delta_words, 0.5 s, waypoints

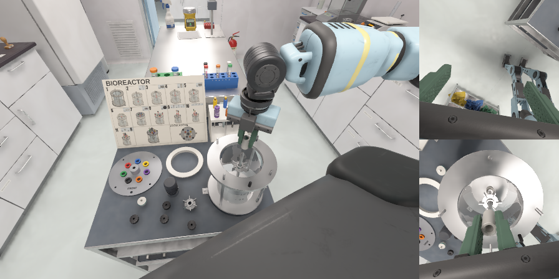R 101 355 321, 0 100 0, 89 0 -45, 19. L -470 231 -57, 0 100 0, 90 0 45, 110. Base. Head -26 47. Camera 617, 0 74 68, 100 0 0

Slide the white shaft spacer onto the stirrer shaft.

R left 5 down 18 near 8 tipaway 0 close 11 L right 0
